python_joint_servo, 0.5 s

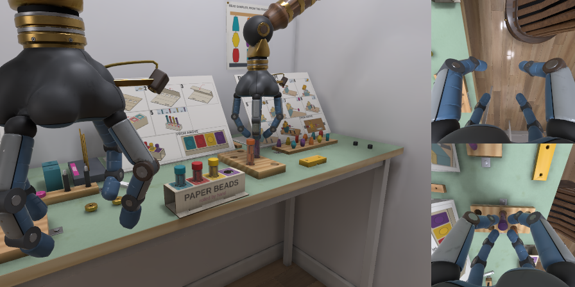R joints 37 82 -127 102 72 -56 -64, 591 -175 101, 0 0 -100, -73 68 0, 33, tips 0 -26 179, 27 0 179, 0 27 179, -27 0 179. L joints 83 81 -144 138 40 -65 119, 304 340 128, 0 0 -100, -68 -73 0, 99, tips 0 60 179, 60 0 178, 0 -60 179, -60 0 179. Torso joints 537. Base. Camera -33 361 283, 82 -51 -25, -53 -85 -2
right.servo_j([0.653, 1.431, -2.222, 1.772, 1.254, -0.978, -1.125])
right.gripper.move(0.033)
right.move_thumb(0.000, -0.026, 0.179)
right.move_index(0.027, 0.000, 0.179)
right.move_middle(0.000, 0.027, 0.179)
right.move_ring(-0.027, 0.000, 0.179)
left.servo_j([1.444, 1.422, -2.511, 2.410, 0.693, -1.135, 2.072])
left.gripper.move(0.099)
left.move_thumb(0.000, 0.060, 0.179)
left.move_index(0.060, 0.000, 0.178)
left.move_middle(0.000, -0.060, 0.179)
left.move_ring(-0.060, 0.000, 0.179)
torso.move(0.537)
base.move(0.000, 0.000, 0.000)

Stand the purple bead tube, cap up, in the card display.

right.servo_j([0.651, 1.420, -2.228, 1.762, 1.242, -0.972, -1.123])
right.gripper.move(0.004)
right.move_thumb(0.000, -0.009, 0.174)
right.move_index(0.007, 0.000, 0.172)
right.move_middle(0.000, 0.007, 0.172)
right.move_ring(-0.007, 0.000, 0.172)
left.move_thumb(0.000, 0.059, 0.179)
left.move_index(0.060, -0.001, 0.179)
left.move_middle(0.000, -0.059, 0.179)
left.move_ring(-0.060, 0.000, 0.178)
